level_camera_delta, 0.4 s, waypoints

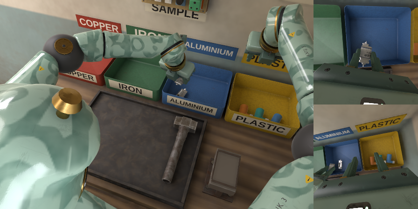R 317 455 568, 16 86 49, 95 -1 -31, 49. L 92 596 629, 24 91 35, 82 0 -57, 30. Base. Camera 711, 0 76 65, 100 0 0

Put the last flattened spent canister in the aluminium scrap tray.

R500500500 L500557504500500500470 B500500500
